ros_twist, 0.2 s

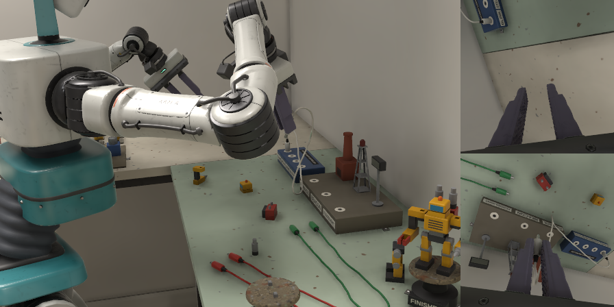R 440 -294 1018, 43 11 -90, 10 98 16, 12. L 549 209 955, 59 -22 -77, -66 41 -63, 31. Base. Camera -328 -1183 1348, 54 78 -31, 81 -59 -5

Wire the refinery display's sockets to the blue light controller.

right_twist: {linear: {x: 0.124, y: -0.074, z: -0.154}, angular: {x: -0.31, y: -0.57, z: 0.34}}
right_gripper: {position: 0.000}
left_twist: {linear: {x: 0.000, y: 0.000, z: 0.000}, angular: {x: 0.00, y: 0.00, z: 0.00}}
left_gripper: {position: 0.031}
cmd_vel: {linear: {x: 0.000, y: 0.000}, angular: {z: 0.00}}
